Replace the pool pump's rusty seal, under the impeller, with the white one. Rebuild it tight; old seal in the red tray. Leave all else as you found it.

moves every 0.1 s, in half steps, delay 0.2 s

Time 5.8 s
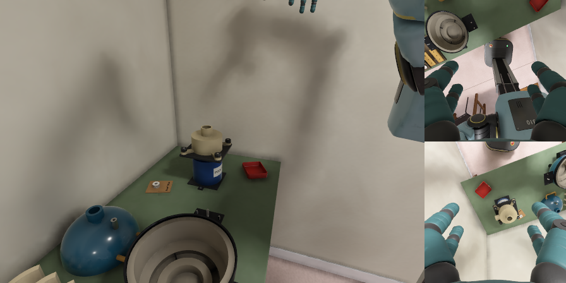C525 R573473455489599491441486420093t519446631i519555632m481555632r481445632e646447438 L521477381512599508569486571094t519554631i519445631m481445631r481555631e520454307

R354592498459460593500t500512500i500489500m500489500r500511500 L444588590546464425500t500489500i500511500m500511500r500489500e440592497
R354596494457476596500t500512500i500489500m500489500r500511500 L451594587544458424500t500489500i500511500m500511500r500489500e446596491
R357602496450496592500t500512500i500489500m500489500r500511500 L457598584542452425500t500489500i500511500m500511500r500489500e453598488
R361614501445516586500t500512500i500489500m500489500r500511500 L461602582537446424500t500488500i500511500m500511500r500489500e461596487
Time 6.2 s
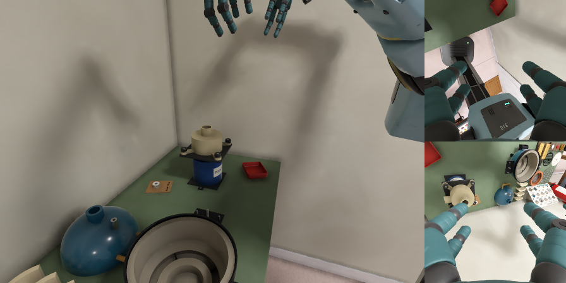C525 R549488456457582461483450415069t519458631i519544631m481544631r481457631e643462452 L511489397545582534545446571069t519542631i519456631m481456631r481544631e510466308

R376630508432536573500t500505500i500489500m500489500r500511500 L466604578530440424500t500495500i500511500m500511500r500489500
R397646512423552557500t500505500i500495500m500495500r500505500 L469608573524436425500t500494500i500505500m500505500r500495500
R428662520413566539500t500502500i500495500m500495500r500505500 L476612566516432427500i500505500m500505500r500494500
R459672523407572523500t500507498i500492498m500492498r500508498 L484618561508430429500t500492498i500509498m500509498r500491498
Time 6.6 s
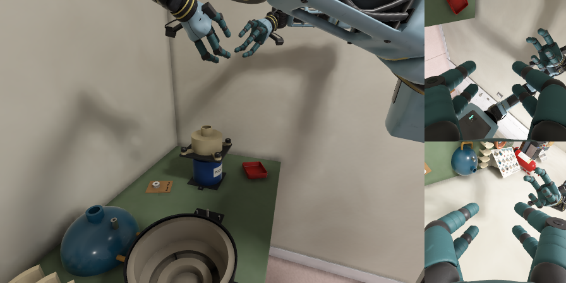C525 R525504455428540444511426434044t519472631i519532632m481532632r481469632e639484462 L505504411560550563499422563044t519529632i519469632m481469632r481532632e503481306

R493680529405572507500t500501499i500498499m500498499r500502499 L493624555497428431500t500498499i500502499m500502499r500498499
R523682531406570499500t500499500i500499500m500499500r500501500 L503630550490428434500t500501500i500501500m500501500r500499500
R548680533409566489500 L512634544481432438500
R568674532415564483500 L523636539476436442500
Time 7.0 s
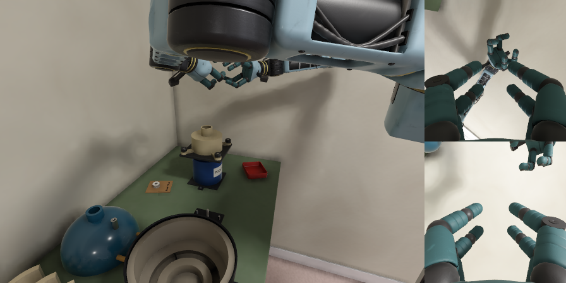C525 R515528458407503463508404473032t519477630i519525631m481525631r481476631e641514464 L500521422546523586448429547031t519523630i519476631m481476631r481524631e501495304

R584666528420560479500 L534636536471440445500
R599658524427556477500 L543636533467444448500
R612648518433554475500 L554634530463446447500
R624640514438552474500 L562630526460446448500e525618535
